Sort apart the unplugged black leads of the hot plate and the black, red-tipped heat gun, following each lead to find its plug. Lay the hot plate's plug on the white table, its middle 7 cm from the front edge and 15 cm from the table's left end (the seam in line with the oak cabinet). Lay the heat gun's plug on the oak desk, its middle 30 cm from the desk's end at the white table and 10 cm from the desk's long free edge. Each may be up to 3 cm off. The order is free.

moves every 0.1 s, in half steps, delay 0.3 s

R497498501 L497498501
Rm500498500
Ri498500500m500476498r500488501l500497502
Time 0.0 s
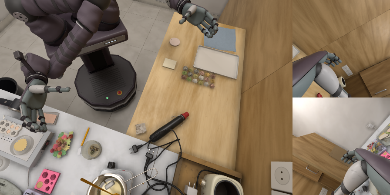C566 R431601286589483458457501410114t515476637i521609641m504609641r487610636l472611618e455583391 L552595369482486403402492519114t515524637i521391641m504391641r487390636l472389618e501527456

Ri496500500m501443479r501451491l498472508
Ri495500500m502434452r502429464l501433494
Ri496500500m502455446r504440438l505425460
Rm502483463r502471451l507454439
Rr502494476l504488456
Rm500499495r501499492l502502480
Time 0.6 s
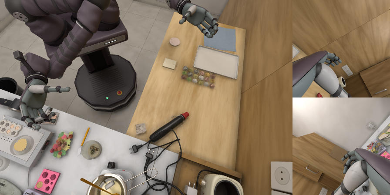C566 R431601286589483458457501410086t515475637i516609641m505543606r489546613l471559621e455583391 L552595369482486403402492519114t515524637i521391641m504391641r487390636l472389618e501527456

Rt500501500i500499500r500501494l501502494 Lt500499500i500501500m500501500r500501500l500501500
R503502499499498502500t500511502i500488500 L496500495502502496500t500489502i500512500m500512500r500512500l501510503
R510506494499496506500t500513502i500488500e498494492 L496506486506504494500l500511502
R522512489499494515500t500515502i500488500r500500499e496484491 L494514472510506490500t500483501i500512500m500512500r500512500l500515501
R534516482499490522500i500488500e495486488 L493522458515510485500t500486500i500512500m500512500r500512500l500512500
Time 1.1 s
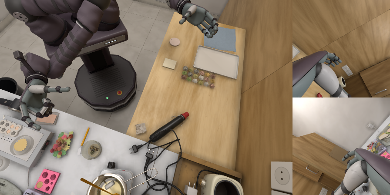C566 R431601286589483458457501410081t515476637i515608641m506535580r491532572l478532563e455583391 L552595369482487403402492519114t515523638i521392641m504391640r487391636l472390619e501527456

R546522477499486531500i500488500e500506491 L491532443519512481500t500488500i500512500m500512500r500512500l500512500
R558528472499484536500i500488500e504526493 L490540429526516477500t500495500i500511500m500511500r500511500l500505500
R565532467499482540500t500504498i500488500e507538495 L488544419530518473500t500496500i500505500m500505500r500505500l500504500
R571534465498480542500t500509499i500495500e509542496 L489544415531520471500t500494501i500503500m500501500r500503500
R571536465497480544500t500511500i500495500e507538495 L487546414531520471500t501478499i500510499m500504499
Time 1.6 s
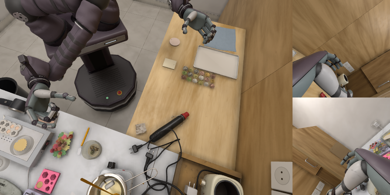C566 R438605283593495464463495407052t515494641i515587641m506535580r491532570l478532563e454582390 L551600362476497403403498524073t515501639i521413641m504413641r488412636l472412621e504529456

R572536466497480544500t500508500i500499500e506538494 L487546414529518470500t500494500i500505499m500503499
R571536468497482544500t500511500i501483497m500500498r500500498l500500498e501514494 L487548414529518470500t501485499i500510499m500507499
R571536468497482544500t500501500i500499500m501500500r500501500l500499500e496498486 L487548414530518469500t499513500i500494501m500499501
R570536467497480544500t499500500r500500501 L487548414532518469500
R570538467497480544500t500502500i499500500m500500501r500500501 L487546414532518469500
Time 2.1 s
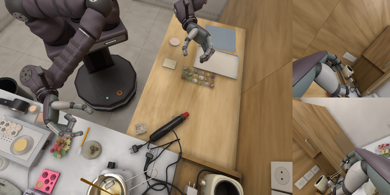C566 R453614277595523477480485403036t515505640i515577641m506535580r491532570l478532563e456589388 L549612345464523409408510538051t516487640i521423640m504419640r488417636l473414621e512534452

R569540469499480545500t500501500i500503500 L486548416531518471500
R566544469499482545500i500502500e499530484 L486550416531520471500
R563546470497482544500 L486552416531520471500
R561552471497482544500e496512478 L488552417531518471500
R557556474497480544500e493496474 L486554420529518470500
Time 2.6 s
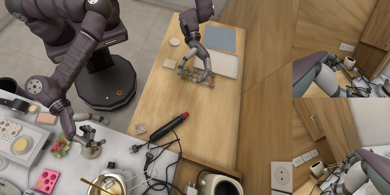C566 R467624271585551489499480402031t515509640i515574640m507535580r491532570l478531563e455591385 L546624328460549422417518554065t515498639i521418641m504418641r488417636l473414621e519540443

R552560475497480544500e493500471 L487558423529518470500
R546564477497480544500e494520469 L488564428530518469500
R543570480497480544500e496534473 L489568431532518469500e493514428
R537570481499482540500e494526472 L492568439529518470500e471514387
R531566485498484538500e493508474 L495564445526516473500e461512386
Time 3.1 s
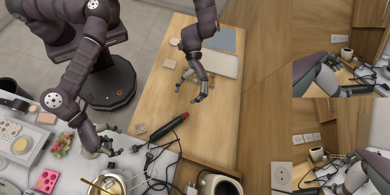C566 R479637265566575499519481404033t515508640i515576640m506535580r491532570l478531563e455593380 L544637312462572441430520569066t515498639i521418641m504418641r488417636l473414621e523546429

R525554486497486530500e493496476 L497554451522514475500
R519542490499488524500e494502481 L493542467517512480500
R514530494498492517500 L495532479513508484500
R509522496498494512500 L496524486508506489500
R505514498 L498514490
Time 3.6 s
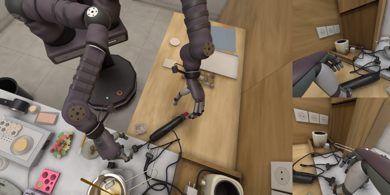C566 R485650262546589504534487407033t515508640i515576640m506535580r491532570l478531563e453596375 L544650302470586459441517579066t515498639i521418641m504418641r488417636l473414621e518549408

R501506498500498504500
L496502498503500499500
hold
R497498501
hold
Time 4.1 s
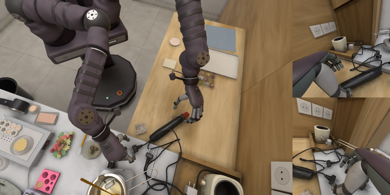C566 R487655261537593505539489409033t515508640i515576640m506535580r491532570l478531563e453598373 L544656299475590466446516583066t515498639i521418641m504418641r488417636l473414621e515551401

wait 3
R496496503 L496496503
L495494502
hold
hold
R497498501 L496498503
hold
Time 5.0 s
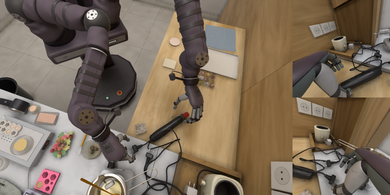C566 R487655261537593505539490409033t515508640i515576640m506535580r491532570l478531563e453598373 L544656299475591466446515583066t515498639i521418641m504418641r488417636l473414621e513550400

hold
R499508502t500501500i500499500 L496512498i500501500m500501500r500502500l500502500
R502522501 L494528494498500499500t501492500i500505499m500503499
R508546502500502500500e498506495 L490558488t500499501i500501500m500501500
R512564502e498508492 L489578483t501488500i500506499m500504499
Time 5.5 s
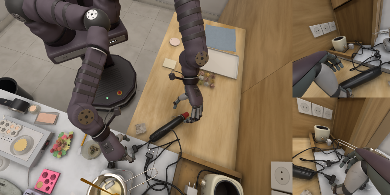C566 R486655261537593505539490409033t515508640i515576640m506535580r491532570l478531563e453598373 L543655299475591466446515583066t515498639i521418641m504418641r488417636l473414621e513550400

R512562502e497508489 L489578483t500503500i500499500m500499500
R510550503e499510493 L490564485m500499500
R506534501e498500492 L491544491
R505526503e498496495 L492532494
R504520502e498498495 L493524496
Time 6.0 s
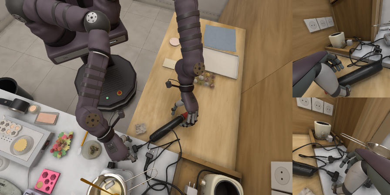C566 R488664261537593505539490408031t515509640i515575640m506535580r491532570l478531563e453599372 L542667297475591466446516583053t516490640i521423640m504421640r488418636l473416621e519559399

R502512501e498504495 L495516497
Re499500497
hold
R497500501
hold
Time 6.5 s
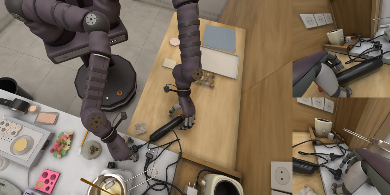C566 R490670261537593505539490408031t515509640i515575640m506535580r491532570l478531563e452599371 L541674295475591466446516583062t515497640i521420640m504419640r488419636l473416621e524566399

hold
Rt500511500i500489500 Lt500488500i500512500m500512500r500512500l500512500
hold
Ri500488500 Lt500489500i500512500m500512500r500512500l500512500
Ri500501500 Li500505500m500505500
Rt500495499i500497499 Lt500498500i500499500m500505500r500505500l500505500
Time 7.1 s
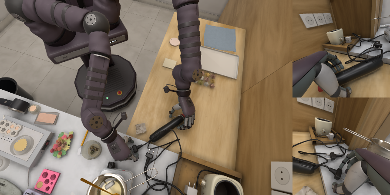C566 R490670261537593505539490408023t515514640i515569641m506535580r491532570l478531563e452599371 L541675295475591466446516582050t515491640i521426641m504426640r488425636l473423621e524567399

Rt500503499i501490497m500500497r500501497l500501498 Lt500497500i500498500m500505500r500505500l500504500
Rt501515496i502478493m500500496r500500496l500500497 Lt500501499i500504499m500501499r500505500l500505500
Rt501519496i502480493m500500496r500500496l500500497 Lt500493498i500509498m500502498
Rt502520496i502482494m500500496r500501496l500500497 Lt501486497i499512497m500503498r500503499
Ri502482494m500500496r500501496l500501497 Li499508498
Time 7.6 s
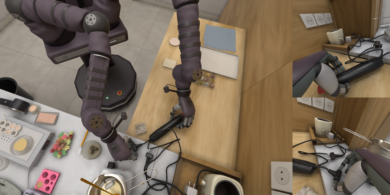C566 R490670261537593505539490408018t515516639i515563640m506535579r491532569l478531562e452599371 L541675295475591466446516582036t515484640i521431641m504435641r488435636l473432621e524567399

R499492502498502499500m500500496l500501497 L497500505500496500500t501482497i499511498m500508499l500505500
R499486502498504499500t501519496m500500496r500501497l500501497 L496500512500492500500i500511498
R499474502500506500500 L494500520500484500500i500512498
R498462504500510500500m500501496r500501497l500501497 L493502530500476500500t501481496
R500454509500512500500e505472521 L493502539500470500500
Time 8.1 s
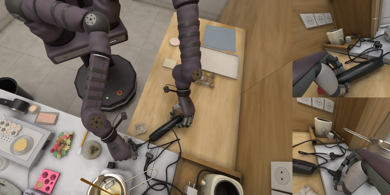C566 R490670261537593504538489408016t515517639i515560640m507535572r491533563l478532557e452599371 L541675295475590466445516582032t515484639i521437640m504437640r487437636l473438621e524567399

R502452517500514500500m500501497r500501497e508472532 L493502544500466500500i499511496e554548578
R505456521500514500500m500501498r500502498l499501499 L494500545500466500500e540540562
R505462521500512500500 L494500542500466500500e528528546
R503472520500510500500 L495500540500468500500e516518529
R501480516i502481493l500501499 L495500536501470498500e510512519
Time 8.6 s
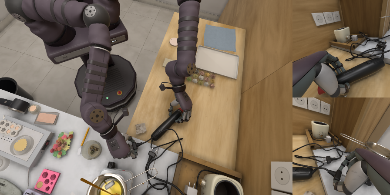C566 R490664262537593502532489406016t515517639i515560640m507536567r491535559l478533553e453594375 L540674300480590462433516573032t516484639i522438641m504437640r487438636l473440621e533572411

R502486513500504500500 L494500528501476498500
L496500520500482500500
L497500514502488501500
hold
hold
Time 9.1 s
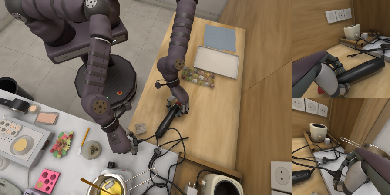C566 R491658266537593499526489404017t515517639i515560640m507537566r491537557l477535552e454590381 L539674307490590458419517556032t515484639i521438641m504437640r487438636l473440621e537576419

hold
Lt500486498i499508498m500505499
Lt500495499i500503499m500502499r500501500
Lt500501500i500499500m500499500r500499500l500499500
Lt500503500i500497500m500497500r500496500l500496500
Lt500504500i500495500m500495500r500494500l500495500
Lt500516500i500480500m500482500r500485500l500479500
Lt500516500i500479500m500481500r500485500l500480500
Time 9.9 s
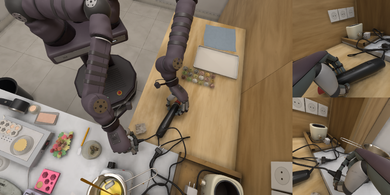C566 R492658266537593499526489404017t515517639i515560640m507537566r491537557l477535552e454590381 L540674308491591459417516553034t515486639i522437641m504437641r487437636l473439621e537576419

Lt500510500i499485500r500485500
Lt500501500i499496500l500491499
hold
L497496501
L498484504
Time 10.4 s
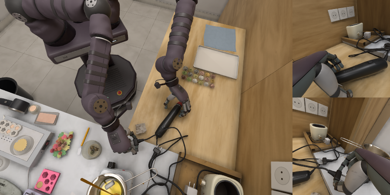C566 R492658266537593499526489404017t515517639i515560640m507537566r491537557l477535552e454590381 L540675309491591459417516553071t515502639i521415641m504417641r487419636l472417621e537576419

L500468509
L502446517
L505432525e488446532
Re494476490 L504444522
Re485444481
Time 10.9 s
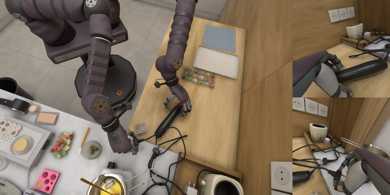C566 R492658266537593499526489404017t515517639i515560640m507537566r491537557l477535552e454590381 L540674309491591459417516553070t515501640i521416641m504415641r487415636l472412621e537574420

Re478426473
Re472420467
Re469424465
Re465428463 L497496501
Re463434462
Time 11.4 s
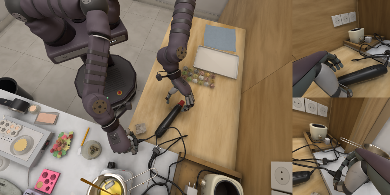C566 R491658266537593499525489404017t515517639i515560640m507537566r491537557l477535552e453583379 L540664312491591459417516553070t515501640i521416641m504415641r487415636l472412621e535567424

R499496502e463442462
Re462446462
R501494507500502500500e468456472 L502484513
R504492518500504500500 L512456538
R510486537503508499500 L522430566
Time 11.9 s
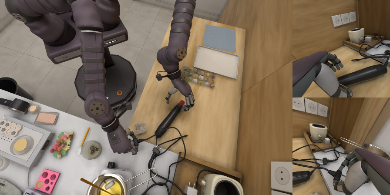C566 R491658266537593499525489404017t515517639i515560640m507537566r491537557l477535552e446569372 L540664312491591459417516553070t515501640i521416641m504415641r487415636l472412621e535567424

R517480557504510500500 L527416587
R524476574506514501500 L532418598
R531472591506518501500 L533422601
R537470606508522502500 L533424604e432408577
R539468614508522502500 L534426606e421410567
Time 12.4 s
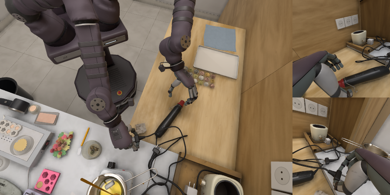C566 R493656271537593499522490403017t515517639i515560640m507537566r491537558l477535552e442561373 L543656321491591459417516553070t515501640i521416641m504415641r487415636l472412621e531557432

R536472607508522502500 L531432600e417418554
R531480591508518502500 L526444584e421430533
R524488574506516501500 L521454568e432444518
R523490564505514503500 L518464559e434450501
R522492557504512502500 L517468554e434452488
